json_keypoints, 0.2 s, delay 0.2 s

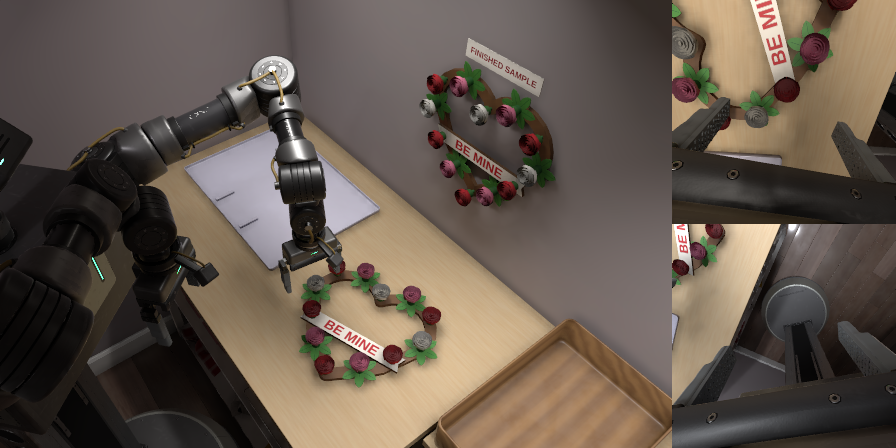R 316 22 419, 0 0 -100, 0 -100 0, 110. L 454 316 172, 0 -1 -100, -77 -64 0, 110. Base. Camera 700 -454 1190, -16 67 -72, 98 22 -2
{"right": {"points": [315.9, 21.6, 538.6, 315.9, 86.6, 418.6, 315.9, -43.4, 418.6]}, "left": {"points": [453.9, 316.5, 292.0, 404.6, 273.9, 172.1, 504.2, 357.5, 171.9]}, "base": [0.0, 0.0, 0.000]}

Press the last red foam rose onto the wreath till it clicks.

{"right": {"points": [316.2, 21.2, 538.3, 316.3, 86.2, 418.4, 316.2, -43.8, 418.3]}, "left": {"points": [451.9, 321.4, 291.8, 401.4, 280.6, 171.8, 502.3, 362.6, 171.9]}}
